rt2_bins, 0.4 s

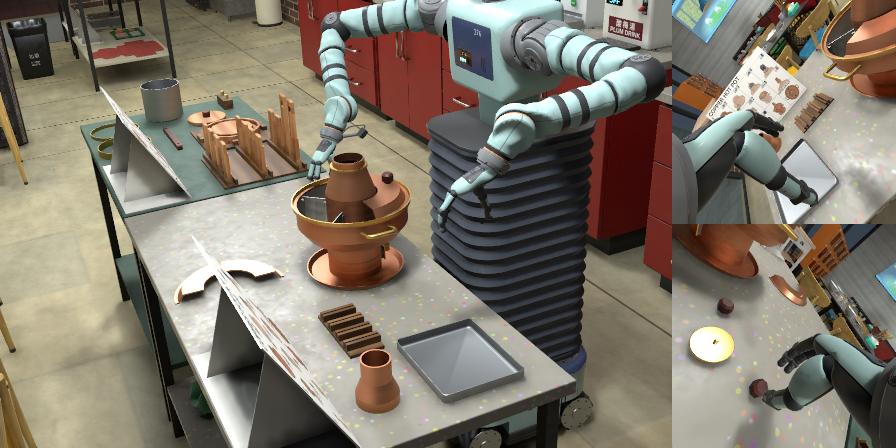R 451 -167 820, 0 0 -100, 91 43 0, 36, tips 12 15 104, 18 64 105, 3 64 105. L 413 519 983, 0 0 -100, -100 6 0, 81, tips 12 10 103, 18 -89 104, 4 -89 105. Base. Camera 1139 1769 1687, -31 -84 -44, -92 38 -7

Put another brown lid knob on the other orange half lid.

0 128 126 127 128 129 128 140 128 128 128 128 128 128 128 128 128 128 128 128 128 128 128 0 128 128 128 128 128 128 128 128 128 128 128 128
